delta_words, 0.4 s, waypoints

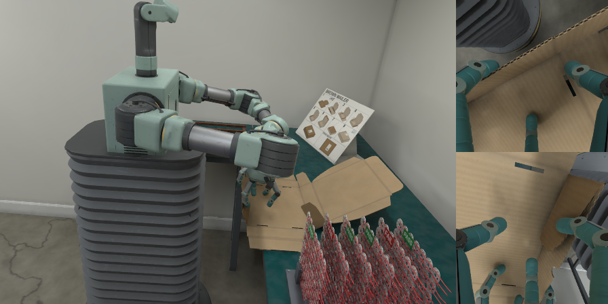R 141 609 984, -3 100 4, -94 -4 33, 69, tips 0 -43 145, 36 21 145, -37 21 146. L 135 629 1132, -26 96 3, 4 -2 100, 96, tips 0 53 147, 47 -26 147, -53 -31 146. Base. Camera 661, 3 41 91, 100 -7 0

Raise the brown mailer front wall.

R right 9 up 3 near 8 tipaway 0 close 22t500512489i490494487m510494487 L left 3 down 8 away 1 tipaway 1 tipleft 2 close 15t500500500i497499500m506505502 B500500500
